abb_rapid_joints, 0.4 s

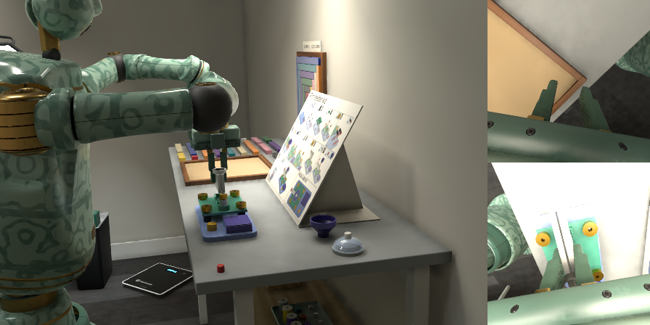R joints 103 2 -89 89 126 -111 34, 460 63 96, 0 0 -100, 100 -1 0, 15. L joints 138 72 -123 118 131 -103 13, 443 353 129, 1 0 -100, -89 -46 -1, 34. Torso joints 224. Base. Camera 324 -1183 414, 15 96 -22, 98 -17 -5
T_ROB_R: MoveAbsJ [103.1,1.9,-89.1,89.1,125.7,-111.1,33.7], vmax, fine, tool0;
T_ROB_R: g_MoveTo 15.2;
T_ROB_L: MoveAbsJ [137.7,71.6,-122.7,118.5,130.8,-102.6,12.9], vmax, fine, tool0;
T_ROB_L: g_MoveTo 33.8;
Set_torso [223.6];
Set_base [0.0,0.0,0.0];

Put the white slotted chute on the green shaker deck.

T_ROB_R: MoveAbsJ [101.2,2.0,-89.7,89.2,123.3,-110.1,33.2], vmax, fine, tool0;
T_ROB_R: g_MoveTo 0.0;
Set_base [0.1,0.0,0.0];
